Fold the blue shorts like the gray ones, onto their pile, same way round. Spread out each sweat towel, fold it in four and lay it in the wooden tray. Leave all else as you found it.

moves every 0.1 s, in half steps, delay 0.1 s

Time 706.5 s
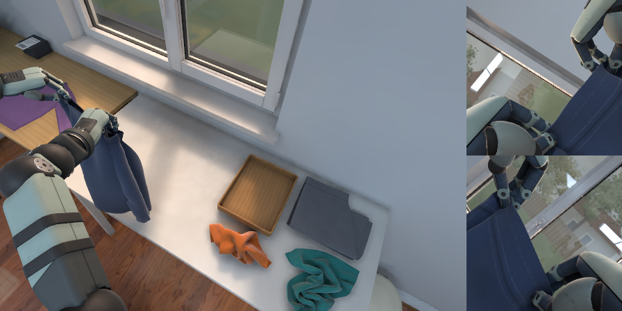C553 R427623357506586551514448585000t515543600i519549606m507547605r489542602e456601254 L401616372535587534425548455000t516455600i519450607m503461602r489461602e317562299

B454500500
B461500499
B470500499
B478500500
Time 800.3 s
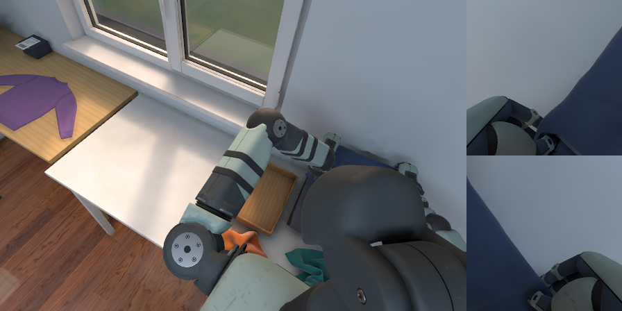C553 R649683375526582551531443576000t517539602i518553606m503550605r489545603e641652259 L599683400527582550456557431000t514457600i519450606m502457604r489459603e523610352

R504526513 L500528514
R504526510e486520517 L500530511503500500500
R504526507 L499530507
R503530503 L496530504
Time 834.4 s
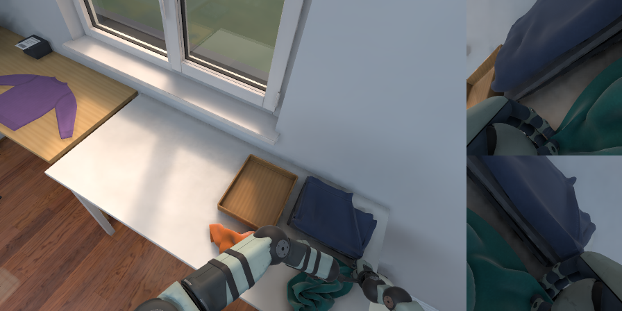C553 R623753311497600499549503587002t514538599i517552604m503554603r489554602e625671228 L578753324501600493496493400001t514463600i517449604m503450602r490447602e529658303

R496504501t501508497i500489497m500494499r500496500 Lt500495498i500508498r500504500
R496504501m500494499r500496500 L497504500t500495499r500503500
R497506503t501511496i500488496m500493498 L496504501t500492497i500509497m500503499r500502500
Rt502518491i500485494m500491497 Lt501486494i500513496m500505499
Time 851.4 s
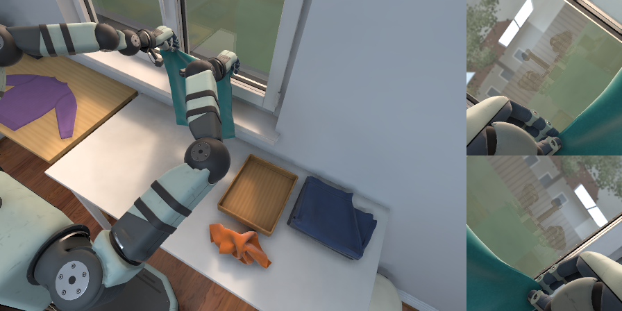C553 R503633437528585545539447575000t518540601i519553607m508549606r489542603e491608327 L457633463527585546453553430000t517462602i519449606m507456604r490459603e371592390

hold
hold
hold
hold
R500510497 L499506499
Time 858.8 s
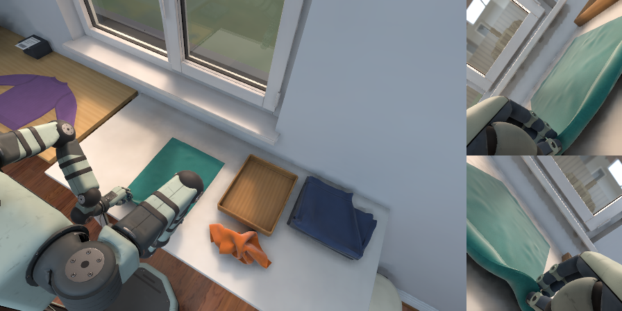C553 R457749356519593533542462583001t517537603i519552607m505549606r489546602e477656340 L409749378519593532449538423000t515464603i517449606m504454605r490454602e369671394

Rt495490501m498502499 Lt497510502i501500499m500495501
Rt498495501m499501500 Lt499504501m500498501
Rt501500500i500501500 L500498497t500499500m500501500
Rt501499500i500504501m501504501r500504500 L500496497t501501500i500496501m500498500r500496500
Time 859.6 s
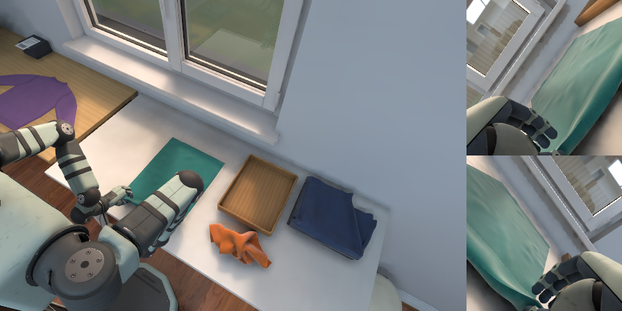C553 R457749356519593533542462583015t512526604i518553605m504554605r489553602e477656340 L409749378519593533449538423015t513474605i518447606m503447606r490446603e369671394

R499474496487500507500t500497500i500503500m500502500r500503500 L497474500487500507500t500502500m500498500r500498500
R496466493483500511500t500497500i500503500m500503500r500503500 L494466500483498511500i500499500m500498500
R493466490482500513500i500503500r500503500 L492464500480498511500t500502500i500498500r500498500
R490470487479500513500t500497500i500503500m500503500r500503500 L487468499479500513500t500502500m500498500r500498500
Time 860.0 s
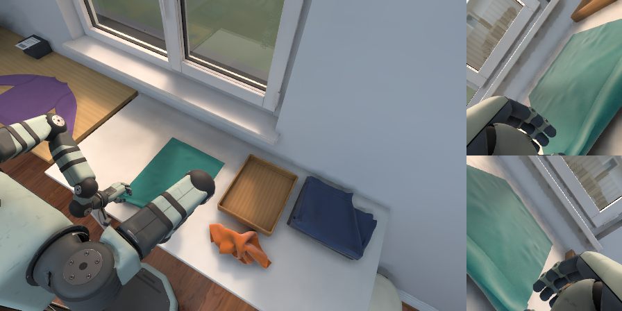C553 R457743355514596523544473586022t512522605i518557605m504557605r489557602e484650336 L408743378513596523448527419019t513477605i518445606m503444606r490444603e362667398

R489476486479500513500 L487474499480500511500t500503500i500497500m500498500r500497500
R490484484484500510500t500497500i500502500m500503500r500503500 L486484497483500509500
R493488487489500508500t501494500i500505500m500505500r500505500 L487488499487500507500t500505500i500495500m500495500r500495500
R496492493t501492500i500507500m500508500r500507500 L492492500493500504500t500508500i500493500m500492500r500493500
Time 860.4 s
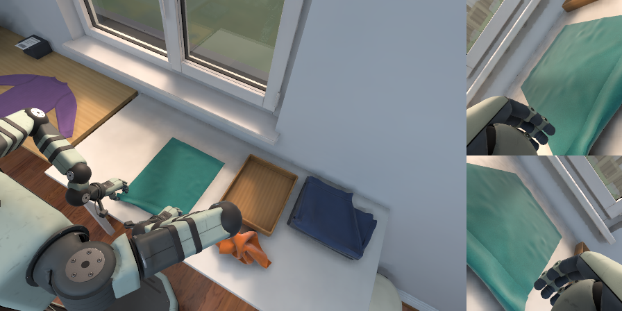C553 R454739352506599510545489588028t512520604i518560605m504560605r489560603e501654316 L405739378506599510446512417025t512479605i518442606m503442606r490441603e349665400

R501496496 Lt500508500i500492500m500492500r500492500
Rt500496500i500504500
hold
R499500499500500500500
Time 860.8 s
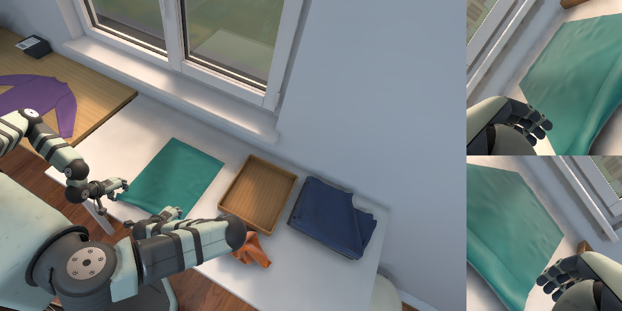C553 R454738352504600508546491589042t513513605i518566605m504567605r489566603e504657309 L404738378504600508446509416041t512487605i518434606m503434606r490433603e344665400

hold
hold
R500500497 L500498497
L500498497
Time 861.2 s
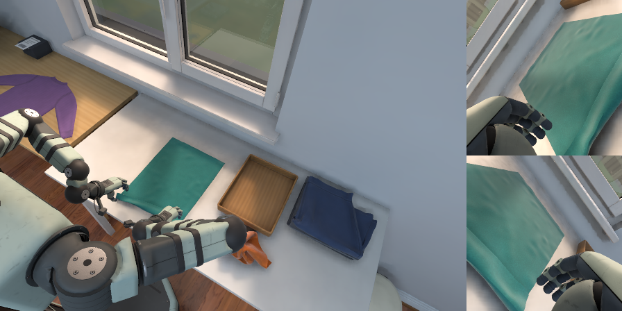C553 R454738352504600508546491589042t513512605i518567605m504567605r489567603e504657309 L404738378505600508446509417042t512488605i518433606m503434606r489433603e344665400

hold
hold
R497500500499500501500t500498500i500501500m500501500r500502500 L504498496499502501500t500501500m500499500
R496500507497498503500 L510498493497502503500
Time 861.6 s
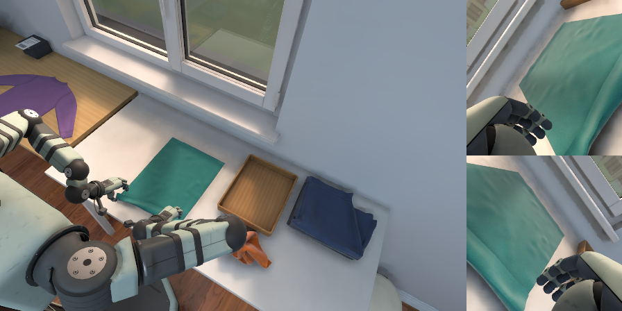C553 R454738352504600508546491589042t513512605i518567605m504567605r489567603e504657309 L404738378504600508446509417042t512488605i518433606m503434606r489433603e344666399

R494502511496498504500t500495500i500505500m500504500r500505500 L514502492494502503500t500504500i500496500m500496500r500496500
R499502513494498503500t500499500i500501500m500501500r500501500 L516502493494502503500t500501500i500499500m500499500r500499500
R499504516494498503500t500496500i500504500m500504500r500504500e477580412 L520504491493502504500t500504500i500496500m500497500r500496500
R504506516493498504500t500499500i500501500m500501500r500501500e466578418 L517508491493502504500t500501500i500499500m500499500r500499500
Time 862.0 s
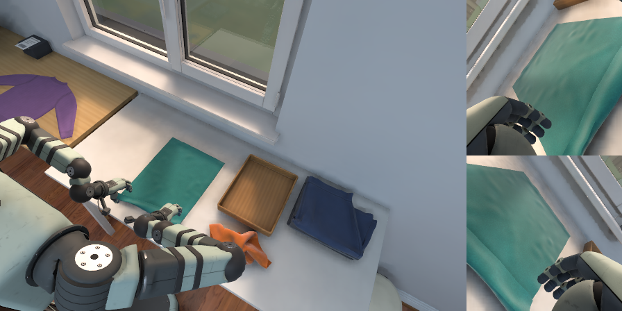C553 R453739355502600504544496589048t513509605i518570605m504570605r489570603e504668296 L408739377502600504444504417046t512490605i518431606m503431606r489431603e340671396

R504510513492498503500t500495500i500505500m500505500r500505500e458570435 L514510494493502504500t500505500i500495500m500495500r500495500
R506512511492498503500t500499500i500501500m500501500r500501500e458556455 L514510494493502504500t500501500i500499500m500498500r500499500e496528479
R503514508494498503500t500496500i500504500m500504500r500504500e465540473 L508514497493502504500t500504500i500496500m500496500r500496500
R501518504496498504500t500494500i500506500m500506500r500506500e477524486 L504518499494502503500t500507500i500494500m500494500r500494500
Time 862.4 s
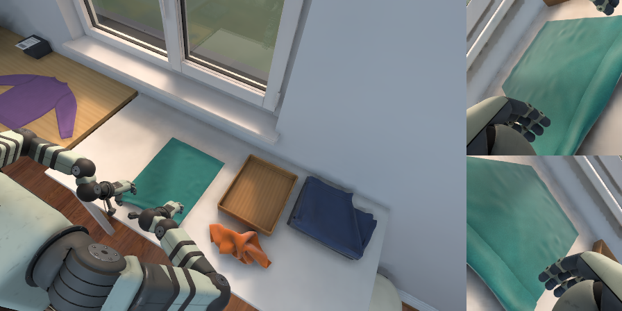C553 R454742357499600497543503590054t513506605i518573605m503573605r489573603e496683281 L411742375498600498443497418052t512493605i518428606m503428606r489428603e338679390

R499526501497500503500t500490500i500510500m500510500r500510500 L503526497496500501500t501509500i500491500m500491500r500491500
R500538500t500490500i500509500m500509500r500509499 L500538497
R500538500m500506500 L499538501500500500500
R500532497t500499500i499500500m500501500r500501500 L496532501t500500499i500500499m500501500r500500499
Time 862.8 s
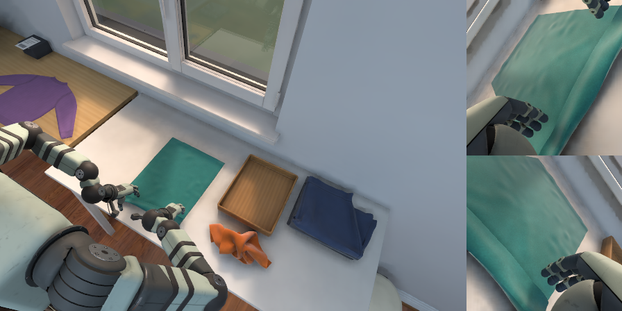C553 R454748357498600495543506590075t513496605i518583605m503582605r489583602e494685281 L411748375497600496443495418069t513501605i518419606m503420606r489419603e342674394

R496518490t500502500i500498500m500499500 L493518493t500497500i500501500m500501499
R490506482t500501500r500497500 L489506486t500487501i499506501m500504500r500503500
R483500472t500503500i500497500m500496500r500497500 L483500477t500498500i500502500m500502500r500502500
R477500463t500508501i500495501m500497500r500494500 L477500472t500495500i500503500r500504500
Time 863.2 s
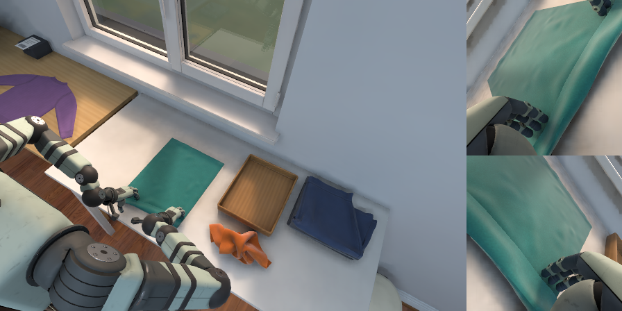C553 R453752355498600495543505590074t513496605i518582605m503583605r489582602e496683284 L410752374497600496443495418062t513496605i518422606m503421605r489421602e346671397

R477500460t500500499i500499500m500499500r500499500 L479500470t501483499i500510500m500506500r500505500
R477500460t500501500i500497500m500497500r500497500e511484523 L480498472t500501500i500500499m500503500r500502500
R477498460t500501499i500497499m500495500r500495500e509482534 L480498472t500500499i500502500m500505500r500504500
R477496460t500506500i500495500m500493500r500493500e504480547 L479496473t499505500i500502500m500505500r500505500
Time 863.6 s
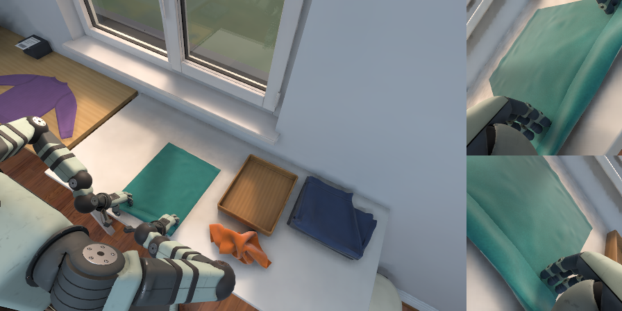C553 R449752347498600495543505590068t513499605i518578606m503580605r489578602e499679287 L406752368497600496443495418050t513488605i518426606m503425605r489425602e347671397

R483494469t500509500i500493500m500491500r500495500e503482542 L483494483t500499499i500505500
R491492477t500510500m500494500r500495500e501486530 L487492490t500497500m500505500r500505500
R500486489500500500500t500504500i500495500m500495500r500495500e504490507 L490486501t500496500i500504500m500505500r500505500
R507480496t500503500i500495500m500495500r500495500 L492480511t500497500i500505500m500505500
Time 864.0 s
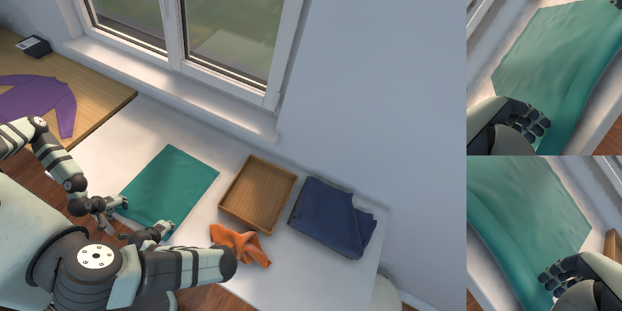C553 R446750342498600495542505590050t513509605i517571605m503571605r489571602e500675296 L402750365497600495443495418047t513490605i518430605m503430605r489431602e347670397

R507480499t500503500i500495500m500495500r500495500 L492480514t500490499i500506500r500505500
R506484500i500496500m500496500 L494484511t501478495i500513498m500506498r500505500
R504490501m500499500r500497500 L497490506t499500500i500501500m500501500r500501500
R501496499t501515498i500492499m500496499r500495500 Lt500506501r500499500
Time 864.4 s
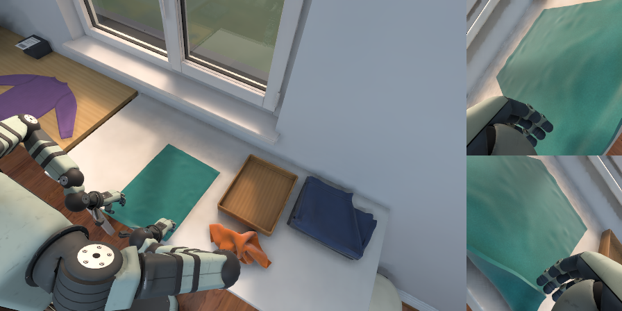C553 R448747342498600495543505590042t513512605i517566605m504566605r489566602e501673293 L401746367497600496443495418025t513476603i518440605m503436605r490436602e341669397

Rt500501500i500499500m500499500r501500500 L500500500
Ri500501500r500501500 Lm500499500
Rt499496500i500502500m500499500r500501500 Lt500501500i500501500m500501500r500501500
R497492497t500496500i500503500m500501500r500502500 L500492494t500502500i500499500m500499500r500499500
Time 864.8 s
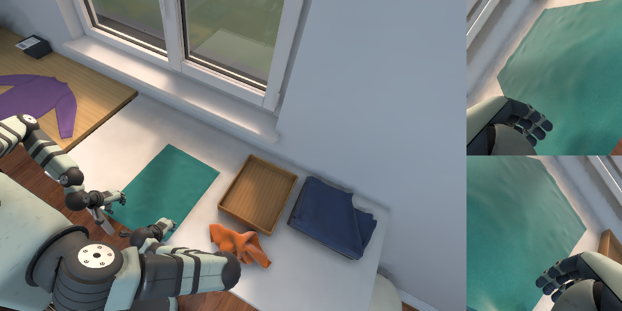C553 R448747342498600495543505590037t513515605i517564605m504565605r490565602e502673292 L401746368497600496443495418038t513486605i518435605m503435605r489435602e340669397

R497480494t500499500i500501500r500501500 L500480494t499500500i500501500m501500500r500501500
R496464493t500497500i500503500m500503500r500503500 L497470497t500503500i500497500m500497500r500497500
R494454494t500499500i501500500m500501500r500501500 L499460499t499500500i500500499m501500500r500499500
R497458497t500497500i500503500m500503500r500503500 L499460501t500503500i500497500m500497500r500497500
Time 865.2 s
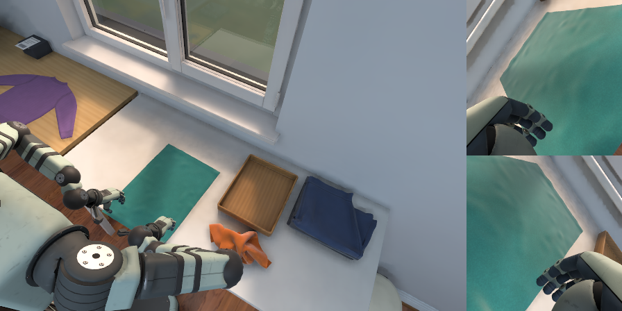C553 R448741342498600495542505590041t513513604i518566605m504566605r489567602e503671293 L401742367497600495443494418040t513487605i518435605m504434605r489434602e333674393

R501468501501502499500t500499500i500500501m500500501r500500499 L496470507501500499500t501500500i500499500m500501500r501500500
R508480511503504500500t500497500i500503500m500503500r500503500 L504478521503498497500t500503500i500497500m500497500r500497500
R518488530504506499500t500499500i499500500m499500500r500501500 L514484537503496497500t500501500i499500500m499500500r499500500
R525492540503506497500t500498500i500502500m500502500r500503500 L518490547503496497500t500503500i500498500m500497500r500497500
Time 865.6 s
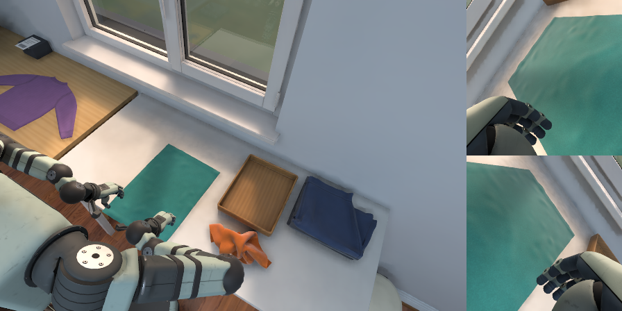C553 R449735344498600497544504590045t512511604i518568606m503568605r489568602e504671289 L402736371498600496443496418043t513489605i518433605m504433605r490432602e322679385

R528492545503506497500 L520492551506496497500i500498500r500498500
R531496545504506499500t500498500i500502500m500502500 L521492552
R534496551506506497500 L523494557503498497500i500498500m500498500
R535498552504506496500e422566479 L523498557503496497500t500501500r500499500
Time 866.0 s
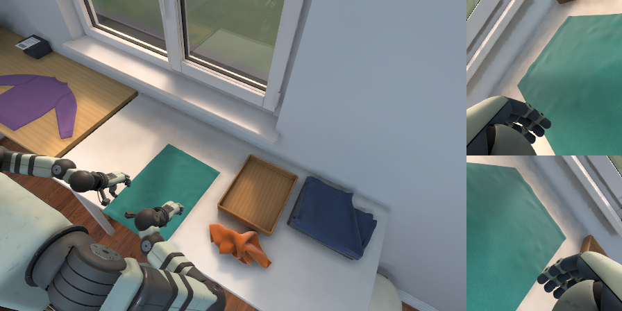C553 R456734354499600499549502587048t512509604i518570606m503570605r489571602e493686277 L406734382499600499445498416047t513491605i518431605m504431605r490430602e319684377

R535502552e415562486 L527498558t500501500e523530477
R533508547501502499500t500499500i500501500m500501500r500501500e424548492 L526504554r500499500
R530510544e443532506 L524510547t500501500
R528514542501502499500e458522517 L524512547i500499500r500499500
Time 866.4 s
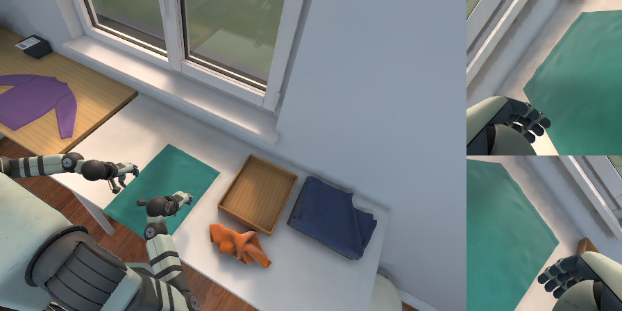C553 R463735365500600500551500586050t512508604i517571606m503571605r489571602e476698273 L411735395500600500447500415049t513491605i518430605m503429605r490429602e323691371

R525518540e472516523 L523514545
R520518534501502501500e483508523 L520514540
R514514525e493504518 L516514527
R511510517e499500516 L510508518
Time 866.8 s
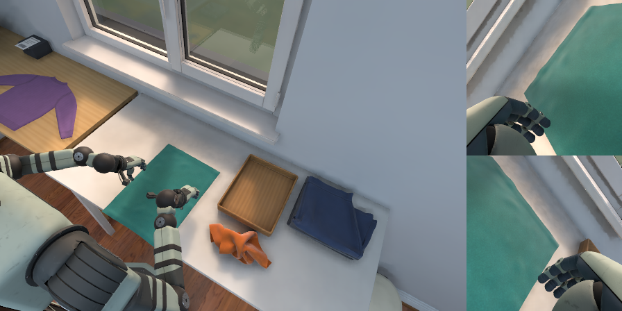C553 R468739373500600500552500586051t512508604i517571606m503571605r489571602e469702277 L416739404500600500447500415050t513492605i518429605m503429605r490429602e328692374

Re499500510 L504504507
hold
hold
hold
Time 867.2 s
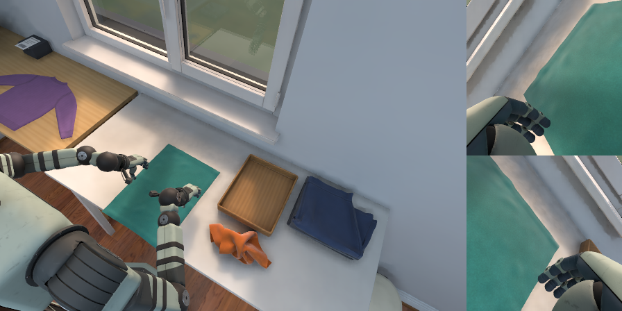C553 R469740375500600500552500586051t512508604i517571606m503571605r489571602e469702279 L417740406500600500447500415050t513492605i518429605m503429605r490429602e330691375

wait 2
R501500499
L500500500
R501498499
hold
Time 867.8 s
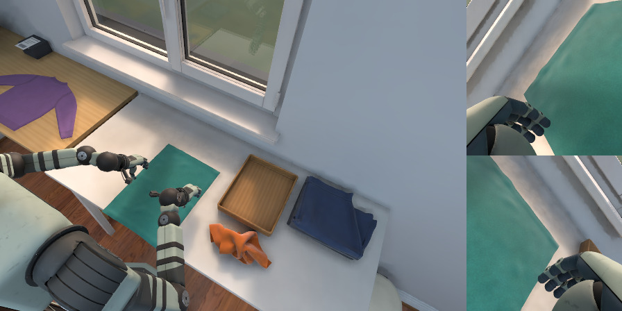C553 R470740375500600500552500586051t512508604i517571606m503571605r489571602e469702279 L417740406500600500447500415050t513492605i518429605m503429605r490429602e330691375

L500498497
hold
R499502499 L499500499e501496507
R499506499 L499504501e501492513
R499510499e513494504 L497510506e500488514
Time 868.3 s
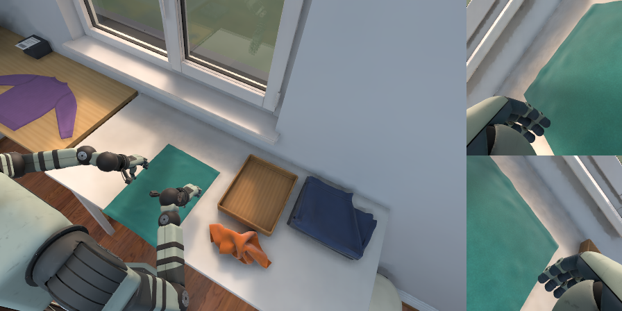C553 R470740375500600500552500586051t512508604i517571606m503571605r489571602e469702279 L417740406500600500447500415050t513492605i518429605m503429605r490429602e330691376

R499514499500502500500 L494514506e500488514
R499516499 L494518506e499490513
R497520500e511494506 L496520507
R497522500 L494520506
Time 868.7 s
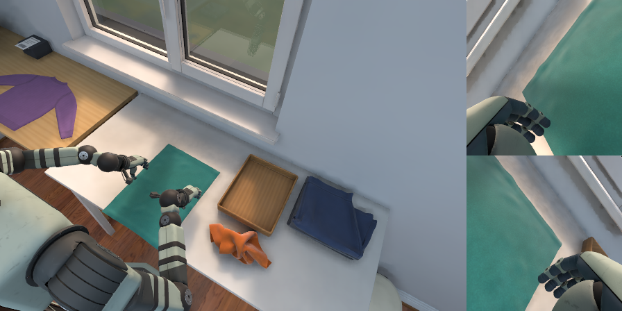C553 R469743375500600500552500585051t512508604i517571606m503571605r489571602e471701279 L417743407500600500447500415050t513492605i518429605m503429605r490429602e329688379

R499522499500502500500 L497522503
R499522499 L499524501
R499522499 L499522499
R499522499 L499522499
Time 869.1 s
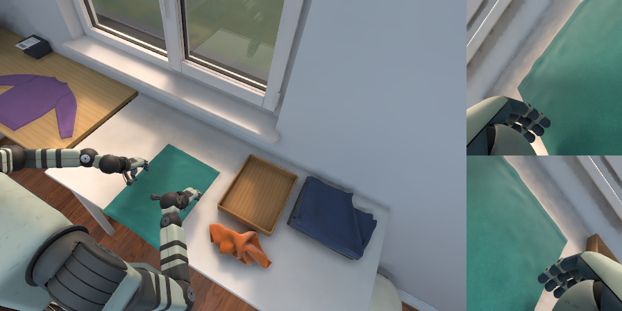C553 R469748376500600500553500585051t512508604i517571606m503571605r489571602e473700280 L416748409500600500447500415050t513492605i518429605m503429605r490429602e329687380

R500520497e510496507 L499518499
R500516497e514494506 L500514497
R501512499e511494506 L500512497
R500508497 L500510497m500499500
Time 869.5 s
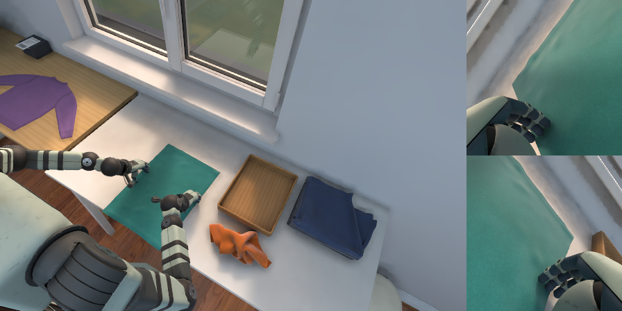C553 R469753376500600500553500585051t512508604i517571606m503571605r489571602e475699281 L416752409500600500447500415050t512492605i517429605m503430605r490429602e330687380

R500508497
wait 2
Rt500503500i500498500m500498500r500498500 Lt501498500i500502500m500501501r500502500
Rt501508500i500497500r500495500 Lt501494500i500504500m500501500r500505500
Rt501518498i500491499m500495499r500494500 Lt501482498i500510500m500504500r500506500
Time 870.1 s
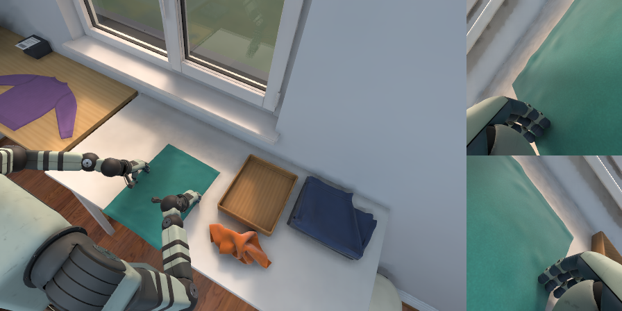C553 R469753376500600501553499585051t512507604i517570605m503570605r489571602e476699282 L416752409501600501447501415050t512493605i517430605m503430605r490429602e330687380

Rt502528495i500485498m500492499r500495500 Lt502472495i500515498m500508499r500505500
Rt503531491i500481496m500489498r500495500 Lt503467491i500519497m500511499r500505500
Rt502522493i500485497m500490499r500493500 Li500517496m500511498r500507500
Rt500506499i500492499m500493500r500491500 Lt501493498i500510498m500508499r500509500
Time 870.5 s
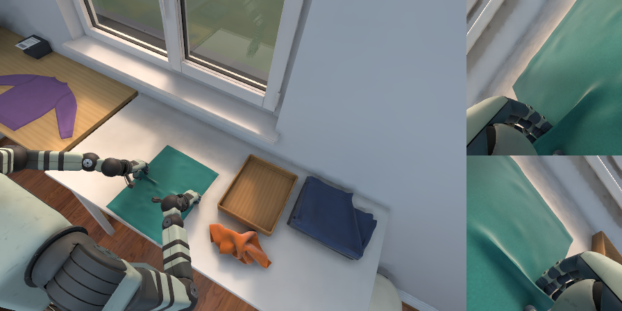C553 R469753376500600501553499585017t514531601i517559604m503563604r489565602e476699282 L416753409501600501447501415017t514469601i517442604m503437604r490435602e331687380

Rt499495503i500497501r500491500 Lt499504503i500504500m500504501r500509500
Rt499493504i500499501m500498501 Lt499507504i500502501r500507500
Rt499493503m500499501r500496500 Lt499507503m500501501
Rt499492503i500503501m500502501r500501500 Lt499508502i500498501m500498501r500499500
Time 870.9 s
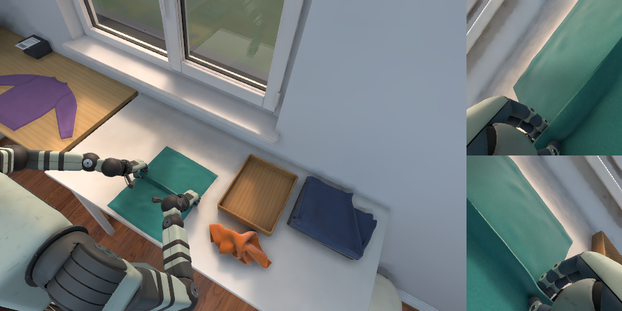C553 R469753376500600501553499585008t514534601i517553604m503556604r489555602e476699282 L416753409501600501447501415008t514466601i517447604m503444604r490445602e330687380

Rt499487502i500507501m500505501r500506500 Lt499513502i500493501m500495501r500493500
Rt499485502i500510501m500507501r500510500 Lt499515502i500490501m500493501r500490500
Rt499485502i500510502m500507502 Lt499514502i501490501m500492501
Rt500487501i501509501m500506501 Lt500512501i501491501m500493501
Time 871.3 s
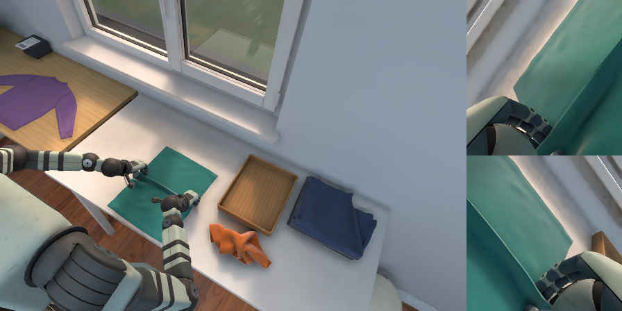C553 R469753376500600501553499585021t513524603i517557604m503559604r489559602e476699282 L416753409501600501447501415021t513476603i517444604m503442604r490441602e330687380

Rt500490501i501507501m500505501 Lt500509501i501492501m500494501
Rt500492501i501507501 Lt500508501
Rt500500501i500500501m500499501r500498500 Lt500500501i500500501m500500501r500502500
Rt501508499i500497500m500498500r500495500 Lt501493500i500503500r500505500
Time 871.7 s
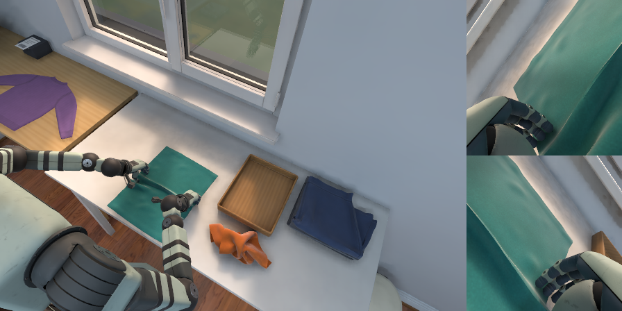C553 R469753376500600501553499585038t512513605i518564605m503564605r489564602e476699282 L416752409501600501447501415038t512486605i518436605m503436605r490437602e330687380

Rt502521496i500489498m500494499r500494500 Lt502480496i500510498m500504499
Rt503533489i499483495m500491497 Lt503468490i499517496m500508498r500504500
Rt504534486i499480494m500489497r500497500 Lt504463484i499522493m500512497r500503500
Ri499484495m500491498r500496500 Lt503475488m500510498r500504500
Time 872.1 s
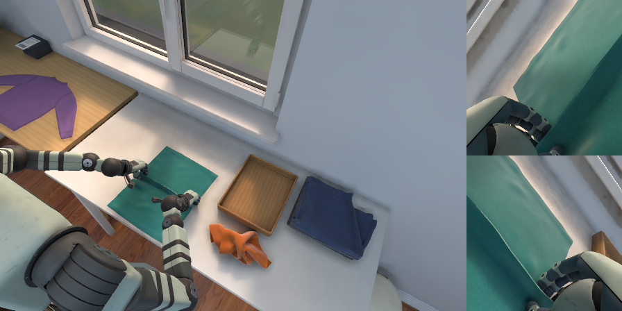C553 R469753376500600501553500585006t514536600i517552603m503557603r489558602e476699282 L416753409501600501447501415008t514465600i517447603m503442603r490442602e331687380

Rt501509497i500491498m500495500r500495500 Lt501488495i500511497r500505500
Rt500503500i500494499m500498501r500495500 Lt500494498i500508498m500503500r500504500
Rt500499501i500495500r500495500 Lt500499500i500506499m500502501r500504500
Rt500498502i500496500m500500501r500498500 Lt499501501i500505500m500501501r500503500
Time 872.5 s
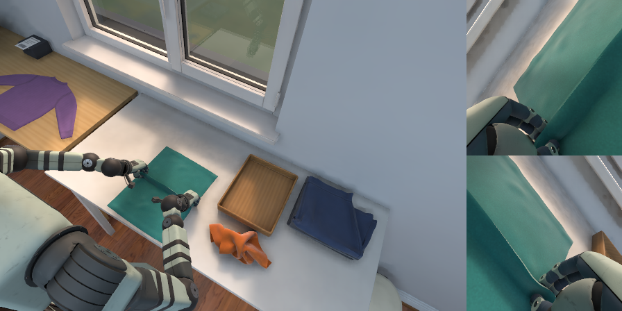C553 R469753376500600501553499585001t514539600i517552604m503553604r489553602e476699282 L416753409501600501447501415004t514463600i517447604m503446603r490447602e330687380

Rt499490504i500502501m500503501r500501500 Lt499503502i500504500
Rt499491504m500502501r500501500 Lt500495499i500508499m500503500r500502500
Rt499498501i501500500m500500501r500498500 Lt501489496i500510497m500504499r500502500
Rt500505499i500497500m500499500 Lt501490496i500509497r500502500
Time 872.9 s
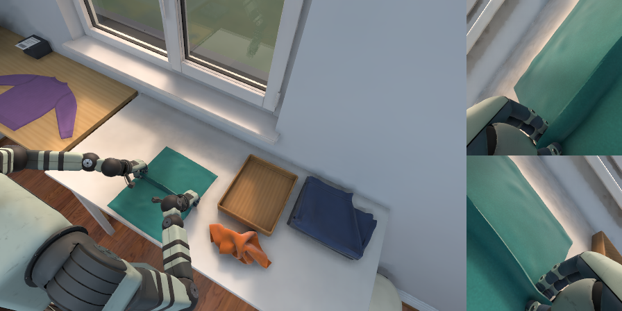C553 R469753376500600501553499585009t513531603i517552604m503553604r489552602e476699282 L416753409501600501447501415005t514465602i517448605m503447604r490450602e330687380

Rt500507498i500497499m500498500 Lt500494498i500507498m500503500r500502500
Rt502515494i500491498m500496499r500498500 Lt501486494i500512496m501505499
Rt503523488i499486494m501493497 Lt502479490i500516494m501507498
Rt505531480i499480491m501490496 Lt504470481i499522490m501510495r500501500
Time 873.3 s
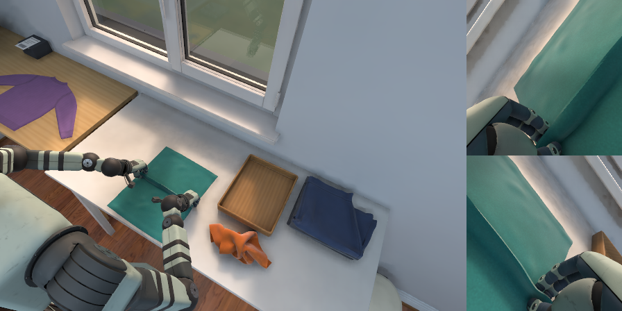C553 R469753376500600501553499585003t513536602i518550604m503551604r489549602e476699282 L416753409501600501447501415003t514465602i517449605m503448604r490451602e330687380

Rt505532479i499479490m501490496r500499500 Lt504469479i499523489m500511495
Rt505532478r500499500 Lt504468478i498524488m500511495r500502500
Ri499479490m500489496 Lm500511495
Rt505532477i499478489m500488495r500498500 Li498525488
Lm500512495
Lt504468478i498526488r500501500
Ri500477489 Lm501512495
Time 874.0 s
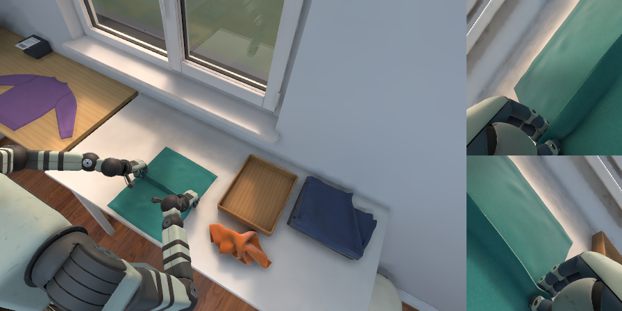C553 R469753376500600501553499585000t513538602i517550604m503551604r489547602e476699282 L416753409501600501447501415002t515463602i518448605m503450604r490453602e330687380

Lt504467477r500502500
R499502496 L496506496i498527487
R500492497m501488495 L496496496
R500480497 L496482496t504467477m500512495
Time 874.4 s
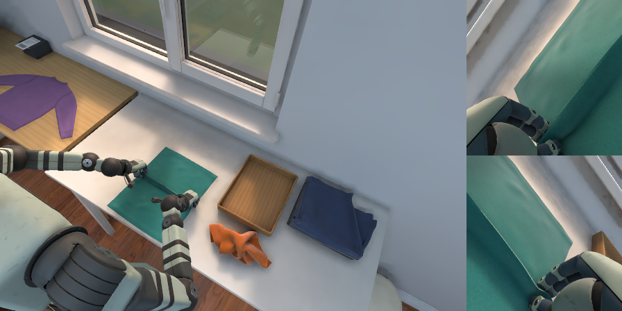C553 R469753376500600501553499585000t513537602i517550604m503551604r489546602e476699282 L416752409501600501447501415001t515463602i518448605m504451604r490455602e330687380

R500462497t506533477 L499466496e494502494
R499450496m500487495r500499500 L499450496t504466476r500501500e496504493
R499442496 L499442496i498527486m500512494
R499440496500498500500i500476488 L497438494e506494508
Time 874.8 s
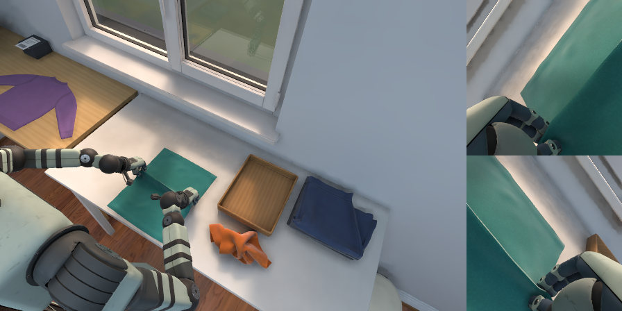C553 R469746376500600500553500585000t513538602i517550604m504551605r489546602e476699281 L416746408500600500447500415001t515464602i518449606m504451605r490455602e329687379

R499438493500496500500r500499500 L497438492e514492514
R497440492t506533477m502488494 L496438490e521496513
R494444489499496499500i499475488e466514497 L493444484e530502507
R493450484e462514499 L491450483e541504507
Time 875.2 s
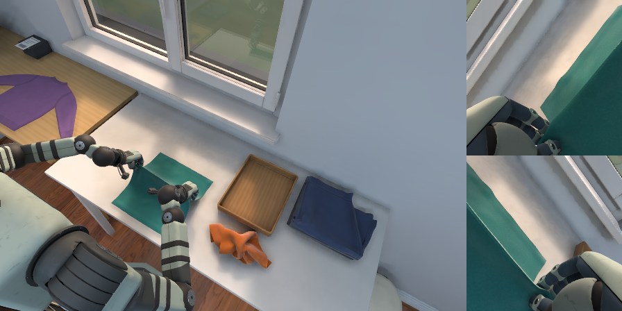C553 R469733374500600500552500585000t513538602i517550605m502549605r489545602e473701279 L415733407500600501447501415001t515464602i518449606m502452605r490456602e330686382

R493456484500498500500t505533476 L496454484e541474538
R493464487500498500500i498474487m501487493r500499500 L499462487e533424578
R497468492 L494468492e524386592
R496470490500498500500 L489472492e520384576
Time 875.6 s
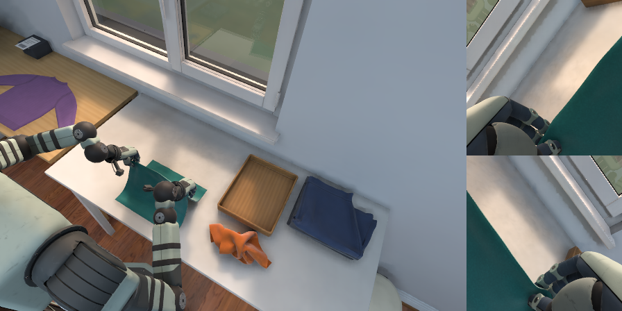C553 R468723372500600500550500587000t515539602i519550605m503549605r489545602e467703279 L415723404501600501446502416001t515464602i518449606m502452605r490456602e337679390

R494462486e508496506 L487464487e527384561
R491454483500498500500e516494507 L487454482499498501500e537378551
R491450480e520492511 L487446479e542376537
R490446476499498499500e530488513 L489442475e541378524
